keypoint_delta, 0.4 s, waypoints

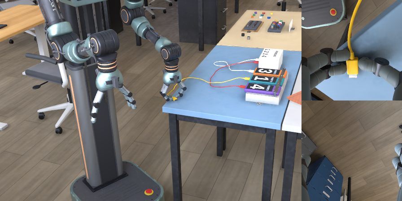R -166 606 1147, 0 100 0, 81 0 58, 126, tips 0 -75 146, 12 74 147, -12 74 147. L 47 840 1672, 0 100 0, 92 0 38, 13, tips 0 18 129, 12 -10 130, -12 -14 130. Base. Camera 839, -3 45 89, 100 7 0

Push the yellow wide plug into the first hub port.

R500500500i500500500m500500500 L500501500489500496512500506t500486493i500510495m500510495 B500500500
